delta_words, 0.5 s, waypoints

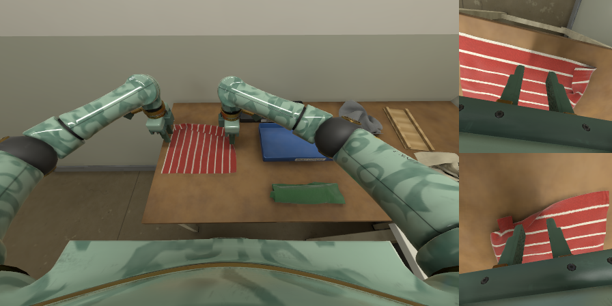R 10 482 375, 2 100 0, 1 0 -100, 33. L -244 482 384, 0 100 0, 0 0 100, 33. Base. Head 0 58. Camera 545, 0 85 53, 100 0 0

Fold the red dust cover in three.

R left 4 down 5 near 26 tipaway 0 L left 1 down 4 near 37 tipaway 0 B500500500 E500500
